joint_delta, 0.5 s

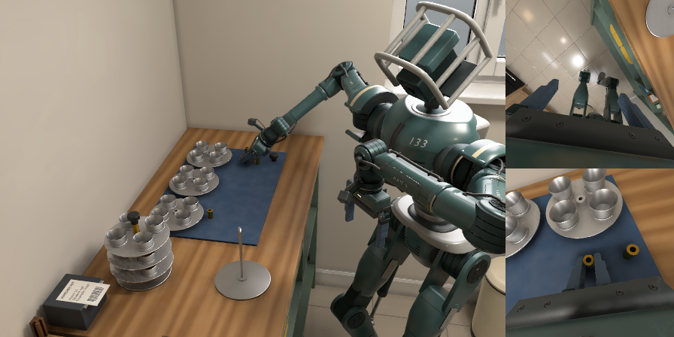R joints 84 117 -118 107 -151 29 74, 273 -668 28, 51 -47 -72, -67 -75 1, 17. L joints 109 42 -88 126 110 -93 84, 329 126 235, 0 0 -100, 0 -100 0, 110. Torso joints 415. Base. Camera 1015 917 1021, -38 -77 -51, -89 46 -4

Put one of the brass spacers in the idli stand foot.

R457516566522557511457483
